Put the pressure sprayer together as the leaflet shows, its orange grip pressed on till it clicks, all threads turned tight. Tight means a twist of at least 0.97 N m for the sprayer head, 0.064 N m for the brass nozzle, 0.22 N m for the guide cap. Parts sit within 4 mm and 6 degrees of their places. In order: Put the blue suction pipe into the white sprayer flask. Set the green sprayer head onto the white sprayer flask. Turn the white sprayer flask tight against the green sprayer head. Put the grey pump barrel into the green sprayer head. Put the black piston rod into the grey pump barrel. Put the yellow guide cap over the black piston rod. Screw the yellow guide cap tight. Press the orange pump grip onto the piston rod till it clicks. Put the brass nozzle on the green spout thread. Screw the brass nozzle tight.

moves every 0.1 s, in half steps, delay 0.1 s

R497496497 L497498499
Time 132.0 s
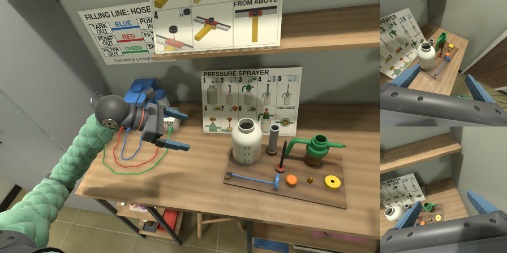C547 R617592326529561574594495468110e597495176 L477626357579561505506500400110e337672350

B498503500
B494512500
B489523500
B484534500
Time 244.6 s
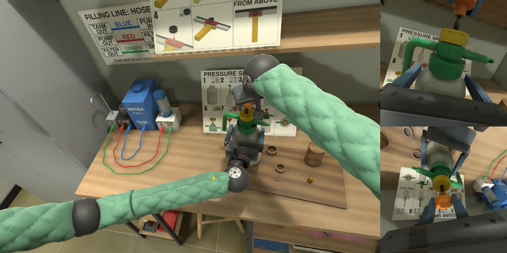C547 R526636388491588546402500481039e573587244 L526667388534500594594500466105e383661312

hold
R494496496
R496496495
R498496494
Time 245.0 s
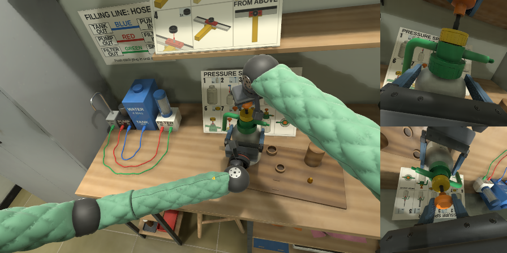C547 R526636387491588546402500481039e574587244 L526667388534499594594500466105e383661312

R500498496
R502498499
R503496501e499496509
R499496503
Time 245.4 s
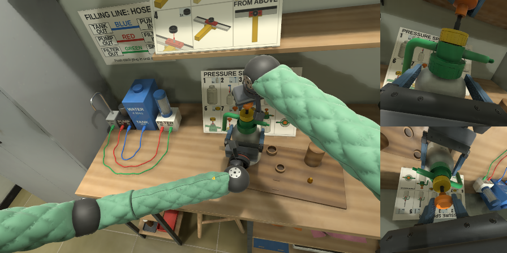C547 R526636387491588546402500481039e574587243 L526667388534500594594500466105e383661312

R497496503
R496498500
R495498498
hold
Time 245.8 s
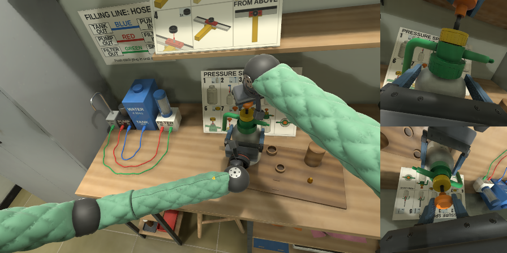C547 R526636388491588546402500481039e574586244 L526667388534500594594500466105e383661312

R495498498
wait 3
R497506499
R497514499
R497516499
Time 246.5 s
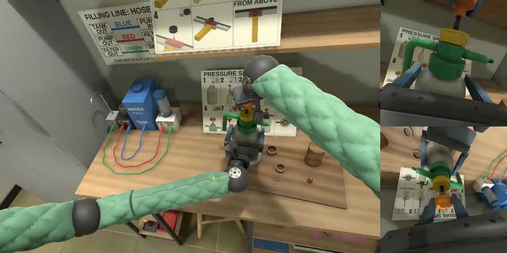C547 R526637388491588546402500481039e574587244 L526667388534499594594500466105e383661312

R497512499
R497516497
R497520499
R497522499
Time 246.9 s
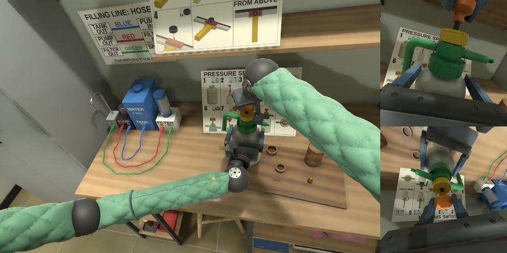C547 R526638387491588547402500481039e574587243 L526667388534499594594500466105e383661312

R498520501
hold
hold
R498506501
R496494500
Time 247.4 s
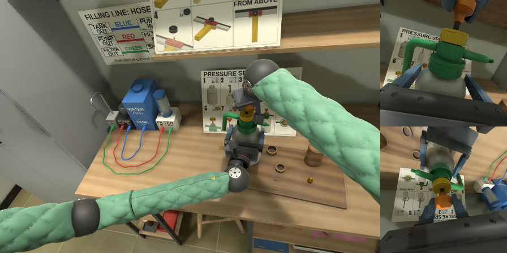C547 R526639387491588547402500481039e573588243 L526667388534499594594500466105e384661312

R496482500
R496472500
R497474497
R497484497
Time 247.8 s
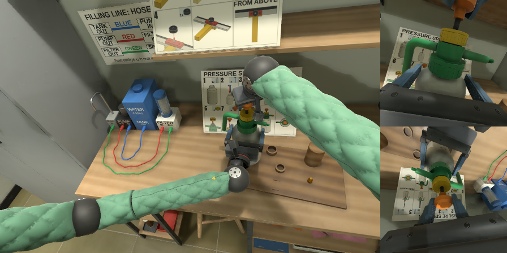C547 R526636388491588546402500481039e574587244 L526667388533500594594500467105e383661312

hold
hold
hold
R496502500
R496508500
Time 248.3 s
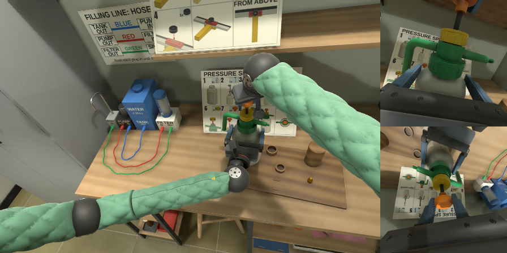C547 R526635388491588546402500481039e574586243 L526667388533500594594500467105e383661312

R497512499502500499500
R497512499503500501518
hold
R497500499
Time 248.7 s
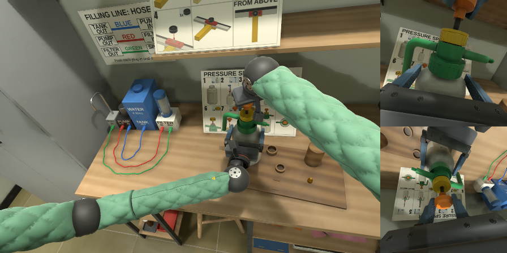C547 R526638388491588547402500481040e574588243 L526667388533499594594500467105e383661312

hold
R497494497
R501474485499500498500
R506460472499498498500
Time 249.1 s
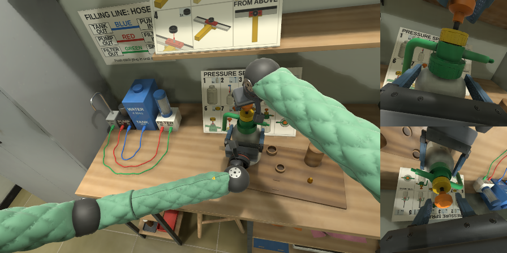C547 R526638387491588547402500481057e574588243 L526667388533500594594500467105e383661312

R517472461496494495500
R531502458493490492500
R547540456488484490500
R559570454484478487500e505496479
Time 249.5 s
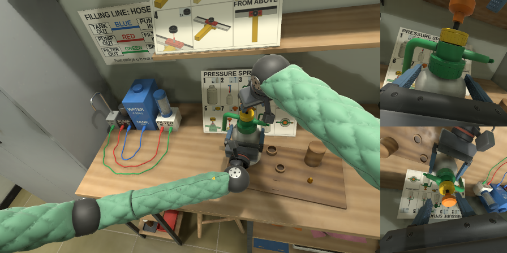C547 R532635380492590544403504476057e576584237 L526667388534499594594500466105e383661312

R565584451482474486500
R571586449482474486478
R570588447480474488500
R574590446480472488500
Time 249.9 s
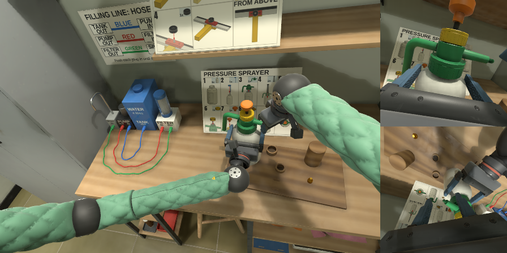C547 R546653370494595530410508458056e577583231 L526667388534500594594500466105e383662312

R572590447480472488500
R571588449480472488500
R571586449481474490500e494516513
R570590447480472493500e493518516
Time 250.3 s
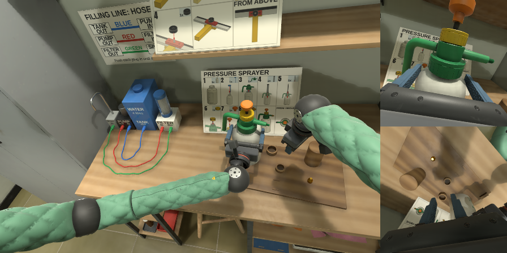C547 R562672359497599516421507439035e577585229 L526667388534500594594500466105e383662312

R571586449480474493500e491522516
R562580455483476494500e490528523
R543570466488482496500
R521556483494490496500
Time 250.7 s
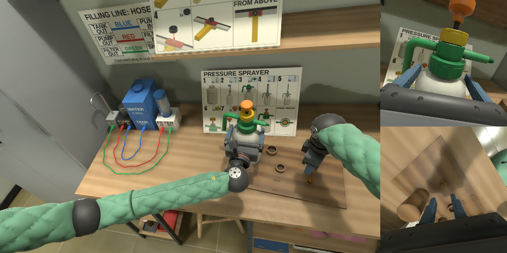C547 R576691349499600502434501425035e576588230 L526667388534500594594500466105e383662312

R504532494
R499508496499500498500
hold
R497496499
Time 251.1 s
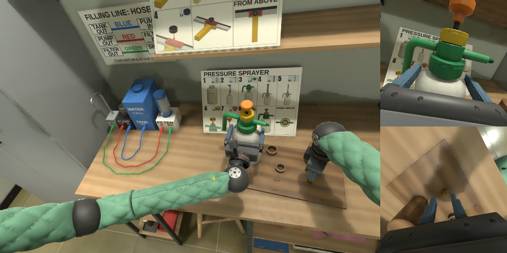C547 R578697348500600500436500423035e575591231 L526667388534500594594500466105e383662312

hold
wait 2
R497514499
R497534497500498500500
R497546497
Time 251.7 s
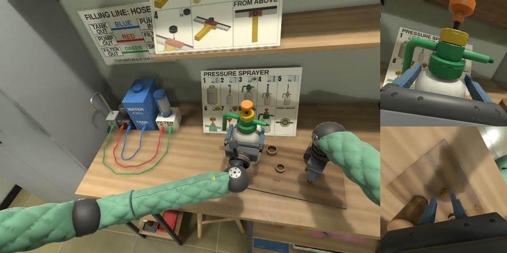C547 R578698348501600500436501423035e574592231 L526667388534500594594500466105e383662312

R496544500
R496536500
R497526497
R499510498
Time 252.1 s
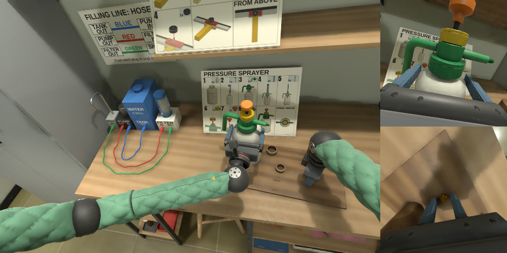C547 R578708348500600500437500423035e573596234 L526667388534500594594500466105e383662312

R497502499
hold
R497496499500500500466
R497496499
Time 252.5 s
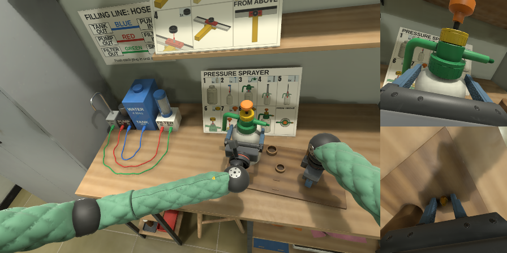C547 R578710348500600500437500423035e572597234 L526667388534500594594500466105e383662312

hold
hold
hold
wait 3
R494474502504496505500
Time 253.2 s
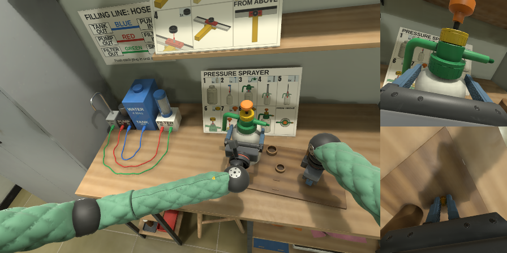C547 R578710348500600500437500423016e572597234 L526667388534500594594500466105e383662312

R488454507509490512500
R480446514515482522500e505486490
R471446520522474530500
R465442526531468537500
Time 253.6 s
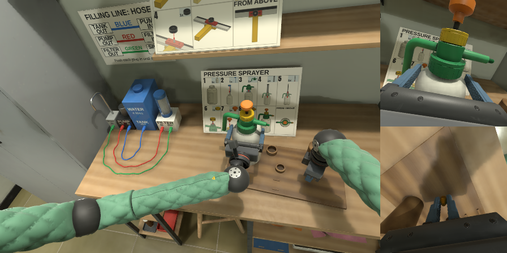C547 R576703349492600505442500418016e574595231 L526667388534500594594500466105e383662312

R461440528537466539500
R462434530544466541500
R463432531545468538500
R462432530549468537500
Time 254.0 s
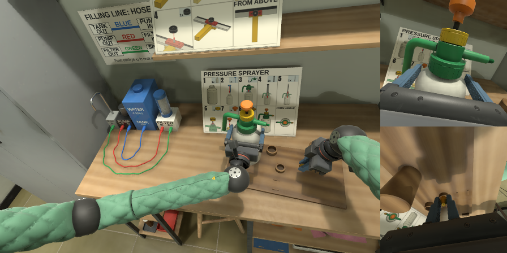C547 R568692355462590523462508408016e574594225 L526667388534500594594500466105e383661312

R462430530552470536500
R462430530554474535500e482546505
R464428529556476534500
R464426529557480532500
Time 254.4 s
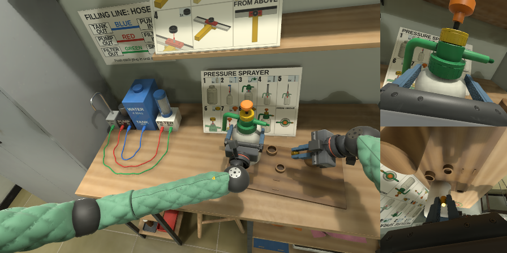C547 R561678361435565540477533408016e572600222 L526667388534500594594500466105e383661312

R467426526559482531500
R465426526561486530500
R467430526560490528500e440606527
R467440521550494524500e428616530
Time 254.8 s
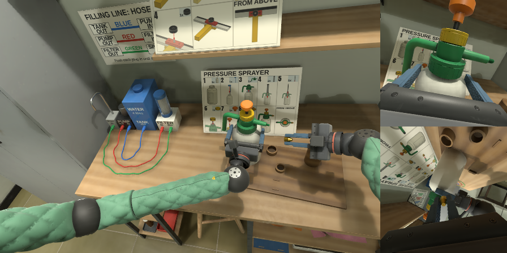C547 R555663368418530550478563426016e567612222 L526667388534500594594500466105e383662312

R467454519540496521500e426610535
R463468521527498513500e436588540
R461484521514500508500e448564537
R472490515e461544532
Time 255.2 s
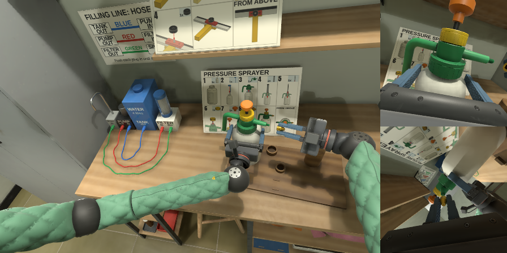C547 R548654372415503552470578446016e555632225 L526667388534500594594500466104e383662312

R487494505503500501500e474528527
Re481520522
hold
Re486512520
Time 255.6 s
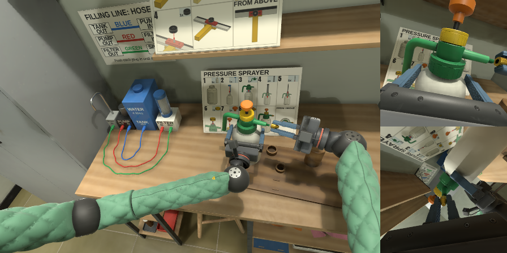C547 R545653374415500552469579448016e549638227 L526667388534500594594500466104e383661312

hold
hold
R497496499
hold
R492498501
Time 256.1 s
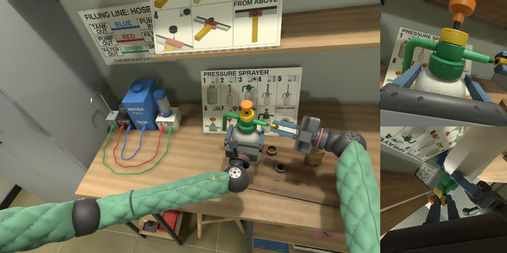C547 R545653374414500552469579448016e548639227 L526667388534500594594500466104e383661312

R488500502499502498500
R484500504
R486498503
hold
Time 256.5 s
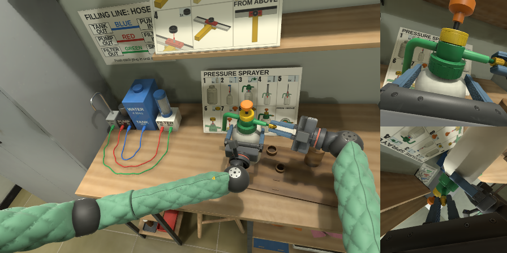C547 R543654375415501553469579448016e547640227 L526667388534500594594500466104e383661312

hold
R497496499
hold
R496496500
R492496501
R491496504493500505500
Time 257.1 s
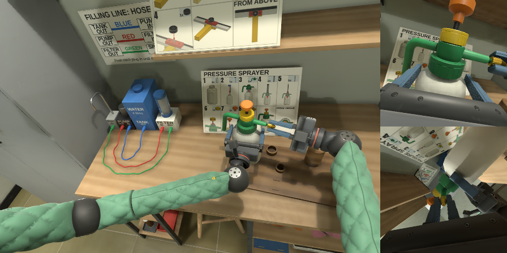C547 R542654376415501553469579448016e547640227 L526667388534500594594500466104e383661312

R493496503463500525500e511486517
R494498500426500548500e524472512
R494498500406500557500
R494498500401500561500e527464513
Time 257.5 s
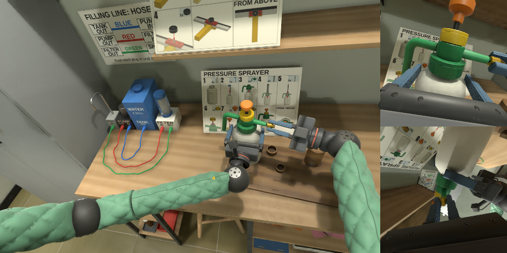C547 R542654376415500553454549426016e550637227 L526667388533500594594500467104e383661312

R494498500401500561500
R494498500405500560500e524464517
R494498500401500561500
R494498500403498561500e522464519
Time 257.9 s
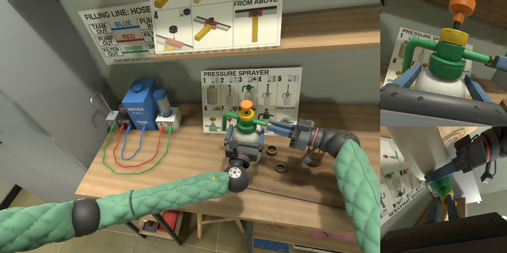C547 R542653376415500553450468419016e556629226 L526667388533499594594500467104e383661312

R494498500403498561500
R496498500401500561500e521466520
R495498498401500561500
R495498498401500561500e517468521
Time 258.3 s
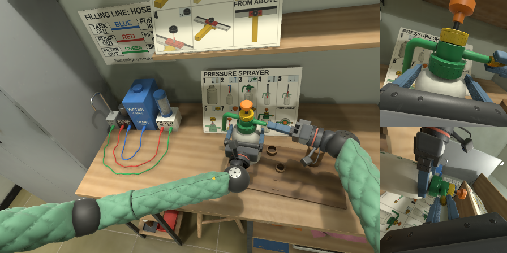C547 R542653376415500552478409465016e561621227 L526667388533499594594500467104e383661312

R496498500401500561500
R496498500403500561500e514470525
R496498500401500561500
R496496500403500561500e499498520
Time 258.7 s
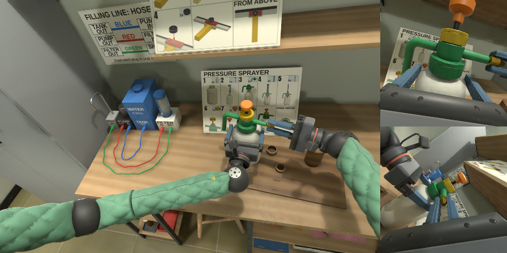C547 R542653376415500553521408534016e566613228 L526667388533499594594500467104e383661312

R495496498405500560500e492512514
R495496498406500562500e492512514
R496496500404500563500
R496496500403500561500
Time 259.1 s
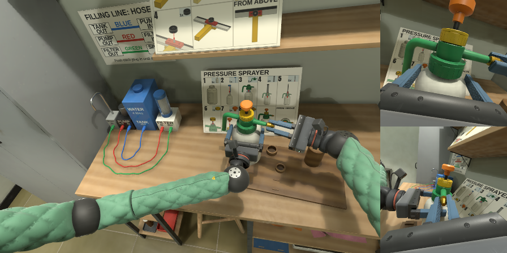C547 R542653376415500553550467580016e566612228 L526667388533499594594500467104e383661312

R496496500405500560500
R496498500409500559500e488520513
R496496500422500549500e485524512
R496496500445500534511e485526510
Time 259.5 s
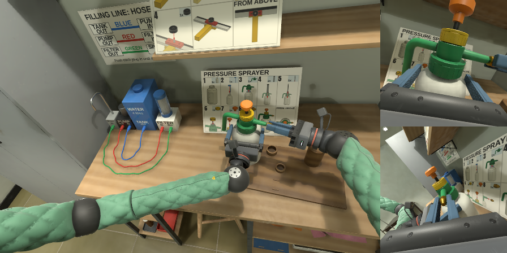C547 R542653376415500553547544576016e567612228 L526667388533499594594500467104e383661312

R496496500469500519500
R497498499488500507500
R497496499
R497496499507500495500
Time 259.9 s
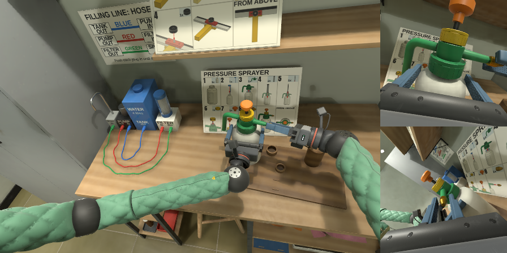C547 R542654376415501553541564565027e566614228 L526667388533499594594500467104e383661312

R497496499540500476500
R497496497575500454500
R495496498592500443500e451580506
R497494499593500441500e427610511
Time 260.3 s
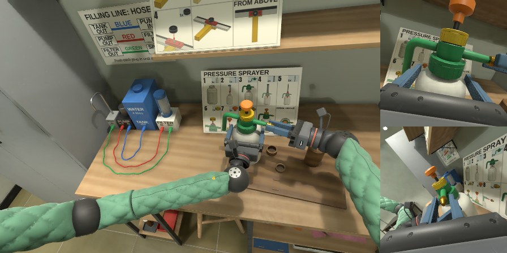C547 R542653376415500553551527582027e563618227 L526667388533499594594500467104e383661312

R495500498595500440500
R497498497595500440500
R497496499597500439500
R497496499599500439500
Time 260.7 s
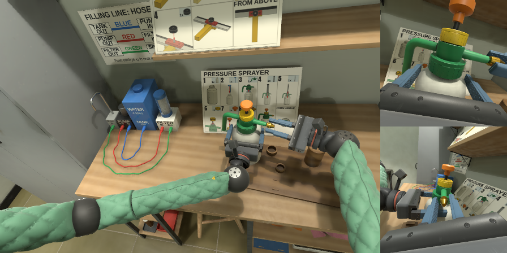C547 R542653376415500553545449573027e552635226 L526667388533499594594500467104e383662312

R497496499597500439500
R497496499597500439500e462536530
R496498500597500439500
R497496499595500440500
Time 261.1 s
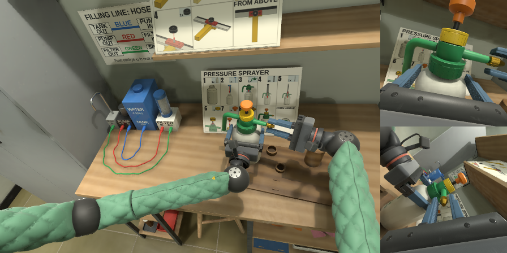C547 R542654376415500553510402517027e544644228 L526667388533499594594500467104e383661312

R497496499595500440500e467528530
R497496499595500440500
R495498498597500439500
R495498498597500439500e467522532
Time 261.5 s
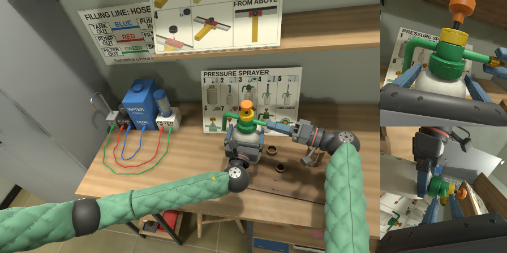C547 R542654376415500552470418451027e537650231 L526667388533499594594500467104e383661312

R496496500596500437500
R498496501596500437500
R497496499597500439500e470516533
R497496499599500439500
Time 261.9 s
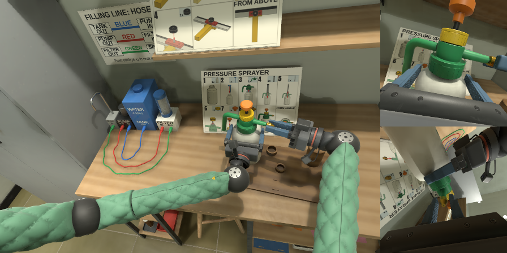C547 R542654376415501552448487416027e530655235 L526667388533499594594500467104e383661312

R497496499597500439500
R496498500595500440500e475512531
R497496499579500448500
R499496498560500462500
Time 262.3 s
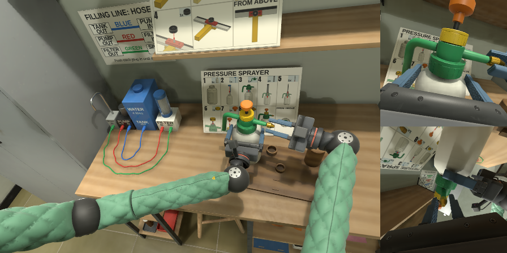C547 R542654376415501552459562433027e523659238 L526667388533499594594500467104e383661312

R497496499533500479500
R497496499512500493500
hold
R497496499500500500473
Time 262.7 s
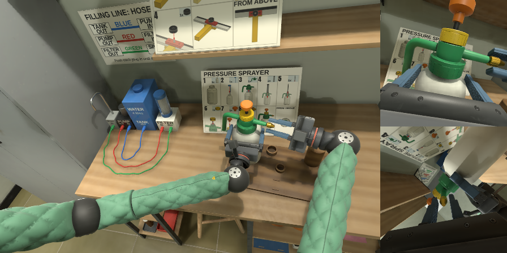C547 R542654376415501552469580448027e521660240 L526667388533499594594500467104e383661312

hold
hold
hold
R495496498494500502500
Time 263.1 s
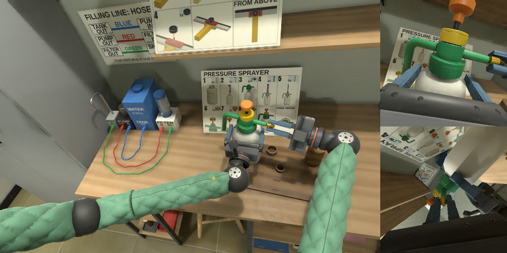C547 R542654376415501552469579448016e521660240 L526667388533499594594500467104e383661312

R495496498466500522500
R496496500429500544500
R497496499407500559500e531478497
R497496499403500561500
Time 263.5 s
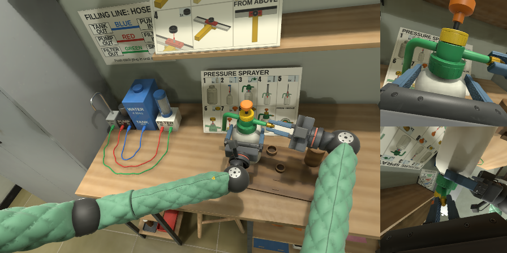C547 R542654376415501552455549426016e523660239 L526667388533499594594500467104e383661312

R496496500405500560500
R496496500403500561500e533476498
R496496500405500560500
R497496497403500561500
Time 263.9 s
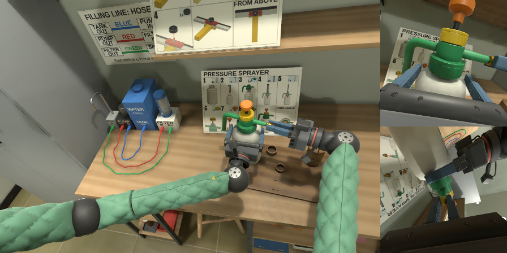C547 R542654376415500552450470419016e529656235 L526667388533499594594500467104e383661312

R495496498403498561500
R496496500403498561500e535468502
R496496500403498561500
R497496497403500561500
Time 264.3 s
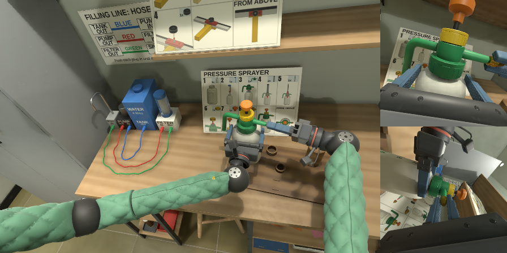C547 R542654376415500552478409464016e536650232 L526667388533499594594500467104e383661312

R497496497405500560500e533468502
R496496500403500561500
R496496500405500560500
R496496500405500560500e531466507
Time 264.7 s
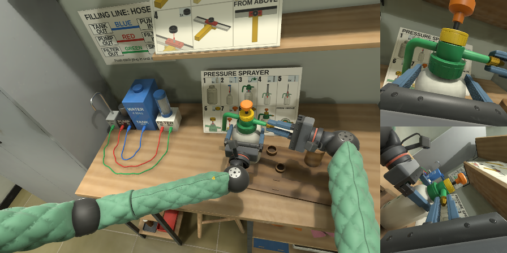C547 R542654376415500553520407532016e544644228 L526667388534499594594500466104e383661312

R496496500403500561500
R496496500403500561500
R496496500403500561500e530462512
R496496500401500561500
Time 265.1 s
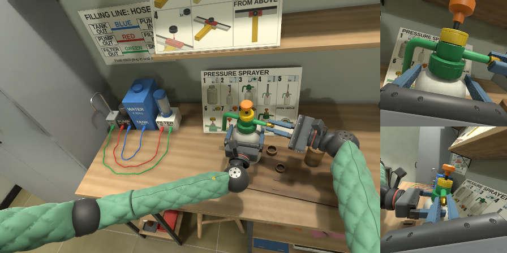C547 R542653376415500553549464579016e550636227 L526667388533499594594500467104e383661312

R497498499403500561500
R497498499405500560500
R496496500422500549500e508486516
R496498500443500535500e493508516
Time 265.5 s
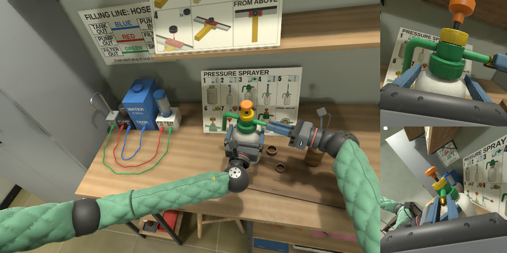C547 R542653376415500553548543576016e557628226 L526667388533499594594500467104e383661312

R495498498467500521500
hold
R497496499498500501500
hold
